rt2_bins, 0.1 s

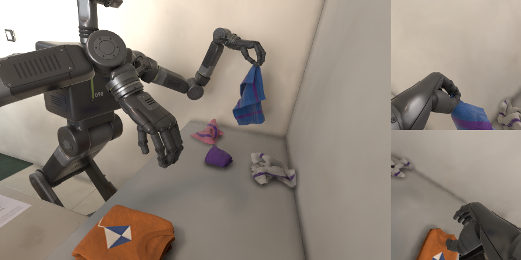R 476 -226 1064, -1 4 -100, 100 7 -1, 50, tips 15 14 124, 21 79 125, 4 79 125, -12 79 122, -28 81 110. L 528 411 1224, 56 -11 -82, -81 14 -57, 0, tips 15 -48 121, 21 -56 125, 4 -59 125, -13 -53 122, -28 -56 109. Base. Camera 715 -563 1304, -38 83 -40, 89 45 9

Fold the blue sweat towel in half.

0 127 129 129 134 129 127 123 128 128 128 128 128 128 128 128 128 128 128 128 128 128 128 128 123 129 129 127 128 254 128 128 128 128 128 128 128 128 128 128 128 128 128 128 128 128 128 128
